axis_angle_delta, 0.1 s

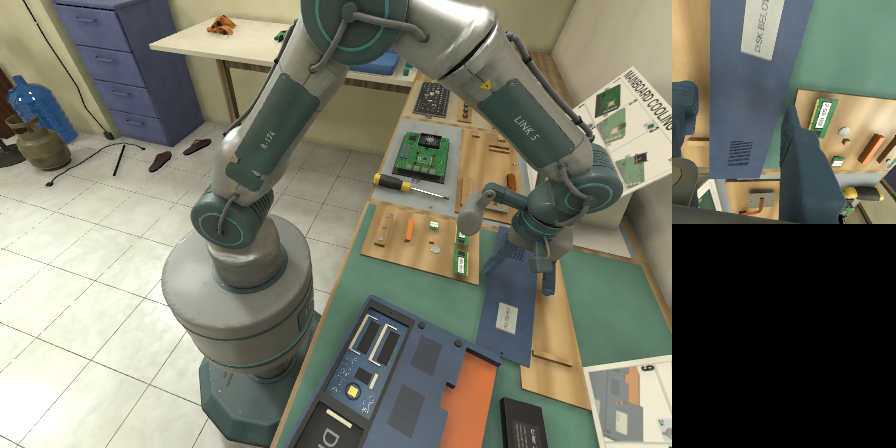R 552 12 854, -10 10 -99, -95 30 12, 90. Base. Camera 291 -409 1360, -10 69 -72, 99 16 2

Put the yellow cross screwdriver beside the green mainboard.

position: 0.0 0.0 -0.3; rotation: -0.22 -0.03 -0.98 0.1
